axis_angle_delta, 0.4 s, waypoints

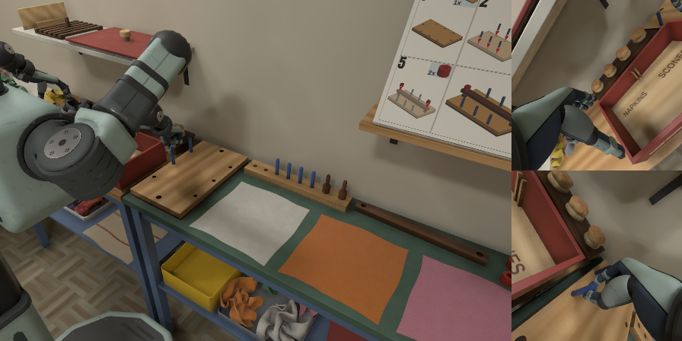R 499 56 82, 0 -1 -100, 97 25 0, 1, tips 13 28 104, 13 47 106, 6 38 53, -8 36 47. L 361 423 208, 0 0 -100, -100 0 0, 81, tips 13 10 103, 18 -89 104, 3 -89 105, -11 -90 102. Base. Camera -165 -699 694, 69 44 -58, 55 -84 2

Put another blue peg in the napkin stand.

right position: 0.0 -0.1 -0.9; rotation: 0.81 -0.28 -0.53 0.6; gripper: 0.0; thumb: 0.2 1.5 -0.5; index: 0.3 -1.4 -0.6; middle: 0.0 0.0 0.0; ring: 0.0 -0.1 0.1
left position: 0.0 -0.1 0.0; rotation: 0.72 -0.69 -0.02 0.1
base: 0.0 0.1 0.0
